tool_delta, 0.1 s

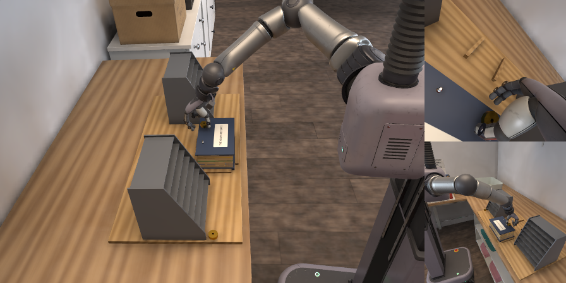R -83 711 943, 22 98 -5, -94 22 25, 43, tips 12 10 104, 20 65 105, 6 66 105, -9 34 55. Base. Camera 1561, -4 64 77, 100 6 0

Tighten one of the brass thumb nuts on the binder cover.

R508521495501501500497t500502500i500500500m500500500r500500499 B500500500
